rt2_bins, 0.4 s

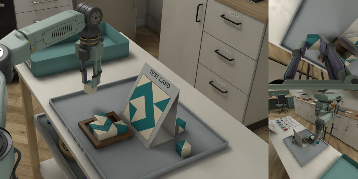R 644 485 123, 0 0 -100, 63 -78 0, 34. Base. Camera 224 -618 828, 41 74 -53, 89 -46 4

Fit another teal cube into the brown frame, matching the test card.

0 118 103 131 128 128 35 255 128 128 128
